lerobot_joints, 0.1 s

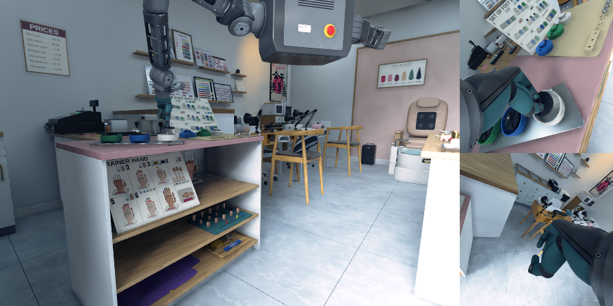R joints 98 70 -75 110 76 -82 40, 544 -333 1260, 1 0 -100, 100 -1 1, 11, tips 17 29 107, 17 65 108, 7 44 74, -10 40 66. L joints 62 123 -117 123 30 -4 44, 219 537 888, 0 2 -100, -100 2 0, 4, tips 16 -32 124, 16 -58 126, 6 -45 63, -10 -43 55. Torso joints 427. Base. Camera -900 531 916, 96 -25 -15, -25 -97 0
{"right_j1.pos": 97.7, "right_j2.pos": 70.4, "right_j3.pos": -74.6, "right_j4.pos": 110.2, "right_j5.pos": 76.2, "right_j6.pos": -81.6, "right_j7.pos": 39.9, "right_grip.pos": 11, "right_thumb_x.pos": 17.1, "right_thumb_y.pos": 28.9, "right_thumb_z.pos": 107.0, "right_index_x.pos": 17.4, "right_index_y.pos": 65.1, "right_index_z.pos": 108.0, "right_middle_x.pos": 6.6, "right_middle_y.pos": 43.9, "right_middle_z.pos": 73.9, "right_ring_x.pos": -9.9, "right_ring_y.pos": 40.2, "right_ring_z.pos": 65.9, "left_j1.pos": 62.4, "left_j2.pos": 123.2, "left_j3.pos": -117.4, "left_j4.pos": 122.6, "left_j5.pos": 30.0, "left_j6.pos": -3.6, "left_j7.pos": 44.2, "left_grip.pos": 4, "left_thumb_x.pos": 16.1, "left_thumb_y.pos": -32.5, "left_thumb_z.pos": 124.3, "left_index_x.pos": 15.8, "left_index_y.pos": -57.8, "left_index_z.pos": 125.7, "left_middle_x.pos": 6.4, "left_middle_y.pos": -45.0, "left_middle_z.pos": 62.9, "left_ring_x.pos": -9.9, "left_ring_y.pos": -43.1, "left_ring_z.pos": 55.3, "t1.pos": 427.5, "forward.pos": 0.0, "left.pos": 0.0, "turn_left.pos": 0.0}

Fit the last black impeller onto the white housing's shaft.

{"right_j1.pos": 97.7, "right_j2.pos": 70.4, "right_j3.pos": -74.6, "right_j4.pos": 110.2, "right_j5.pos": 76.2, "right_j6.pos": -81.6, "right_j7.pos": 39.9, "right_grip.pos": 11, "right_thumb_x.pos": 17.2, "right_thumb_y.pos": 28.3, "right_thumb_z.pos": 106.8, "right_index_x.pos": 17.9, "right_index_y.pos": 64.9, "right_index_z.pos": 108.2, "right_middle_x.pos": 6.5, "right_middle_y.pos": 43.5, "right_middle_z.pos": 73.5, "right_ring_x.pos": -9.9, "right_ring_y.pos": 40.3, "right_ring_z.pos": 65.3, "left_j1.pos": 63.5, "left_j2.pos": 122.7, "left_j3.pos": -118.3, "left_j4.pos": 122.1, "left_j5.pos": 29.7, "left_j6.pos": -3.9, "left_j7.pos": 44.2, "left_grip.pos": 0, "left_thumb_x.pos": 17.2, "left_thumb_y.pos": -42.0, "left_thumb_z.pos": 121.4, "left_index_x.pos": 16.8, "left_index_y.pos": -49.1, "left_index_z.pos": 122.8, "left_middle_x.pos": 6.4, "left_middle_y.pos": -45.1, "left_middle_z.pos": 62.9, "left_ring_x.pos": -9.9, "left_ring_y.pos": -43.1, "left_ring_z.pos": 55.2, "t1.pos": 427.5, "forward.pos": 0.0, "left.pos": 0.0, "turn_left.pos": 0.0}
